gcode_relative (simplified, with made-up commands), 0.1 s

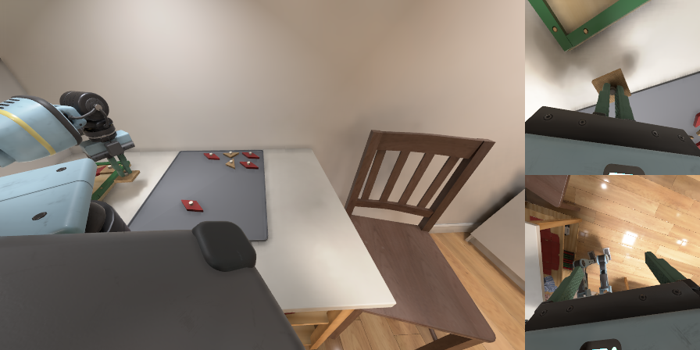R 386 -277 275, 0 0 -100, 0 -100 0, 110. L 65 713 86, 0 -1 -100, 91 41 0, 11. Base. Head 57 37. Camera 196 73 426, 43 67 -60, 84 -54 0

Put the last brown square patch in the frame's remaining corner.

T2 G91 G1 X-21.1 Y8.9 Z-0.5 A-0.1 B-0.1 C0.7 S0.0
